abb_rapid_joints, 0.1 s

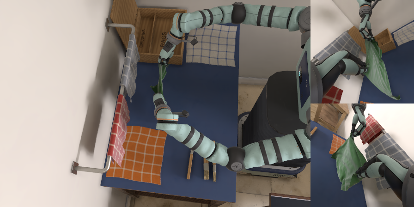R joints 74 34 -33 70 95 -82 10, 653 -83 244, 8 11 -99, 63 76 14, 0, tips 10 38 105, 19 41 105, 1 43 107. L joints 70 32 -20 64 -127 87 123, 655 104 245, 6 -26 -96, -51 82 -26, 0, tips 15 -42 104, 20 -49 107, 3 -36 103. Torso joints 236. Base. Camera 519 560 1364, 13 -37 -92, -99 -12 -9
T_ROB_R: MoveAbsJ [73.7,34.4,-32.6,69.8,94.7,-81.8,9.7], vmax, fine, tool0;
T_ROB_R: g_MoveTo 0.0;
T_ROB_R: Set_thumb [9.8,38.0,104.8];
T_ROB_R: Set_index [19.3,40.7,105.1];
T_ROB_R: Set_middle [1.2,43.1,107.0];
T_ROB_L: MoveAbsJ [69.5,31.6,-19.8,63.5,-126.8,86.6,123.4], vmax, fine, tool0;
T_ROB_L: g_MoveTo 0.0;
T_ROB_L: Set_thumb [14.6,-41.8,103.6];
T_ROB_L: Set_index [20.5,-48.9,107.3];
T_ROB_L: Set_middle [3.4,-35.9,103.5];
Set_torso [236.3];
Set_base [0.0,0.0,0.0];

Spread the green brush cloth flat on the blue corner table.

T_ROB_R: MoveAbsJ [69.0,36.5,-33.3,78.0,92.6,-80.7,13.6], vmax, fine, tool0;
T_ROB_R: Set_thumb [14.7,56.9,97.3];
T_ROB_R: Set_index [16.2,28.6,99.4];
T_ROB_R: Set_middle [3.7,33.5,102.1];
T_ROB_L: MoveAbsJ [63.7,32.8,-19.5,72.3,-127.7,86.1,126.9], vmax, fine, tool0;
T_ROB_L: Set_thumb [14.7,-53.0,98.4];
T_ROB_L: Set_index [16.0,-28.3,99.3];
T_ROB_L: Set_middle [4.1,-34.3,102.9];
Set_base [0.0,0.1,0.0];
